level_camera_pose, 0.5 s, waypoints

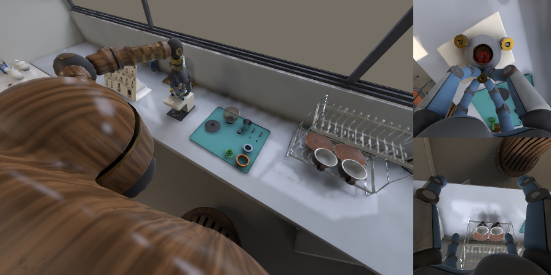R 574 351 -71, 0 100 0, -30 0 95, 195, tips 0 -110 179, 109 0 179, 0 109 179, -109 0 179. L -165 586 767, -4 100 7, 24 -6 97, 19, tips 0 19 178, 19 1 178, 1 -20 177, -20 0 178. Base. Camera 1654, 0 82 57, 100 0 0
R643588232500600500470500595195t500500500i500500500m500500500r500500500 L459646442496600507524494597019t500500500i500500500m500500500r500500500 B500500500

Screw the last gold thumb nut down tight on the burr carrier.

R644588232 L459646442496600507561497579026t500504499i504500500m500497500r497500500
